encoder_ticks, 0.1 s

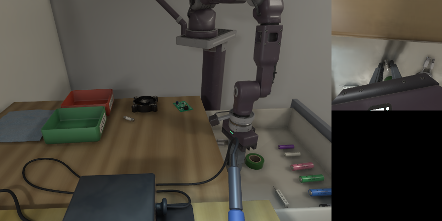R joints -55 81 -2 91 15 8 74, 373 286 652, 0 0 -100, -56 -83 0, 24. Camera 951 466 1163, -69 -54 -48, -60 80 -3
1418,2972,2025,3082,2219,2140,2895,24

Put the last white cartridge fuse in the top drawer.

1418,2972,2025,3082,2219,2141,2895,24
